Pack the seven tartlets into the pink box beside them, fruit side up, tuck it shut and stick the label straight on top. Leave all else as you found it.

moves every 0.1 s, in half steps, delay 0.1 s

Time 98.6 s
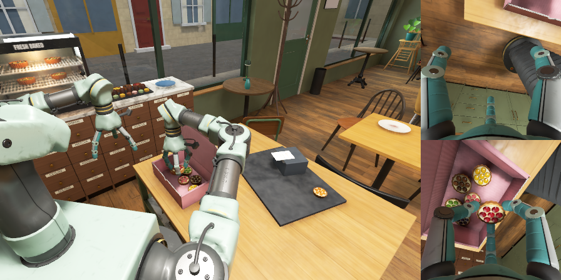C533 R468638417505599486420495440046t500469646i527515646m473515646e518582378 L406616426500600500598500483142t500582647i571459647m429459647e348569388

hold
hold
hold
hold
R504498497
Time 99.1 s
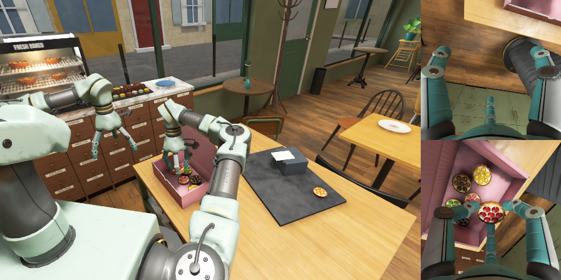C533 R468638417505599486420495440046t500469646i527515646m473515646e518582378 L406616426500600500598500483142t500582647i571459647m429459647e348569388

hold
R504498497
hold
Ri494498498m504497499
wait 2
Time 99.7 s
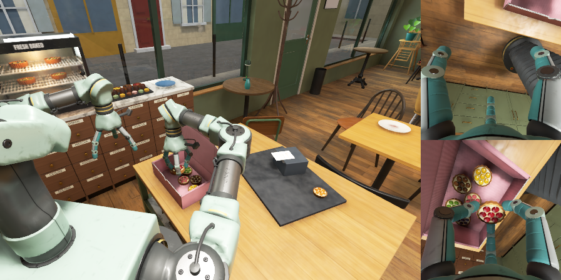C533 R468638417505599486420495440046t500469646i527515646m473515646e518582378 L406616426500600500598500483142t500582647i571459647m429459647e348569388

R503516495500498500500
R502544490500496500500
R503572488500496500500i496497499e505560503 Le505500503
R504586486500494500500
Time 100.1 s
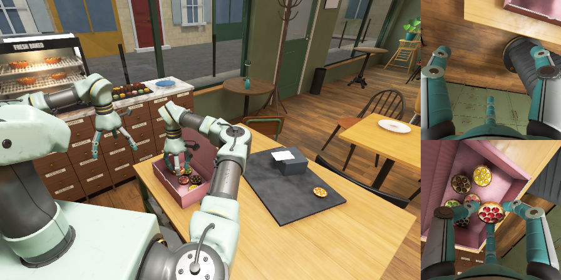C533 R468643417505599486421495439046t500469646i526516646m473515646e519587378 L406616426500600500598500483142t500582647i571459647m429459647e348569388

R503582488
R503572488501496503500
R502554490
R502542490
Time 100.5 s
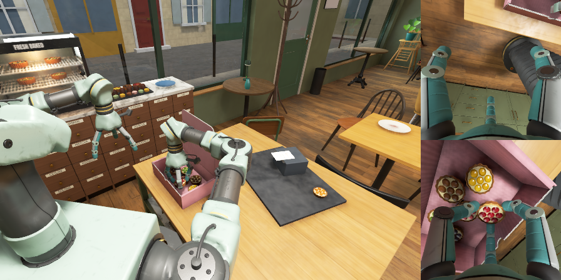C533 R469656415505599486423495437046t500469646i527515646m473515646e520595378 L406616426500600500598500483142t500582647i571459647m429459647e348569388

R502526492
hold
hold
hold
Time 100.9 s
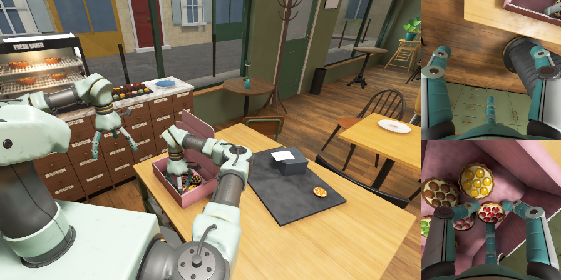C533 R469663414504599487423495436046t500469646i527515646m473515646e521600377 L406616426500600500598500483142t500582647i571459647m429459647e348569388

Ri496497498
Rt500501500i498498500m502499500
Rt500499500i501500500m499500500
Rt500498500i502501500m498501500
Rt500497500i502502500m497502500
